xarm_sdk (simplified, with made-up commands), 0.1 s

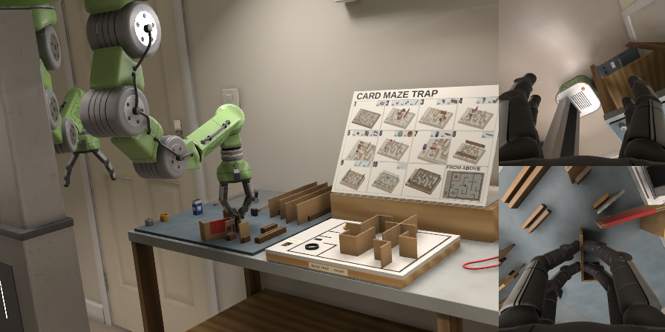R 438 -103 58, 0 0 -100, -79 62 0, 0, tips 18 -7 146, 18 7 146, -18 7 146, -18 -7 146. L 341 467 137, 0 0 -100, 83 -55 0, 126, tips 18 74 147, 18 -74 147, -18 -74 147, -18 74 147. Base. Camera -624 -1189 462, 71 68 -18, 68 -73 -10
right.set_servo_cartesian([438.0, -103.1, 57.8, 179.8, 0.0, -128.1])
right.set_gripper_position(0)
right.move_thumb(18.4, -6.7, 146.0)
right.move_index(18.4, 6.6, 146.3)
right.move_middle(-18.4, 6.6, 145.9)
right.move_ring(-18.4, -6.8, 145.9)
left.set_servo_cartesian([341.1, 467.4, 136.9, -179.9, 0.1, 56.4])
left.set_gripper_position(850)
left.move_thumb(18.4, 74.0, 146.6)
left.move_index(18.4, -74.1, 146.5)
left.move_middle(-18.4, -74.1, 146.5)
left.move_ring(-18.4, 74.1, 146.5)
base.move(0.0, 0.0, 0.0)

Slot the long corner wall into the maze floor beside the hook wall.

right.set_servo_cartesian([438.0, -102.2, 59.2, 179.8, 0.0, -128.1])
right.move_thumb(18.4, 22.8, 126.3)
right.move_index(18.4, -35.4, 113.1)
right.move_middle(-18.4, -34.2, 113.8)
right.move_ring(-18.4, 32.0, 116.2)
left.set_servo_cartesian([340.8, 467.7, 136.8, -179.9, 0.0, 56.4])
